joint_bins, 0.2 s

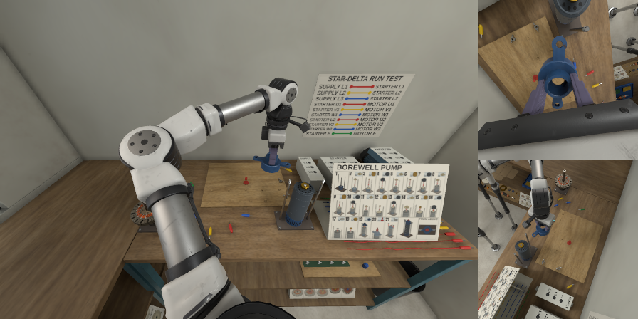R joints -54 113 79 94 66 98 39, 738 19 287, 0 1 -100, -99 -12 -1, 42. Torso joints 637. Base. Camera 255 21 623, 78 19 -59, 24 -97 0

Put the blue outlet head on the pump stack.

139 131 120 135 123 132 71 64 128 128 128 128
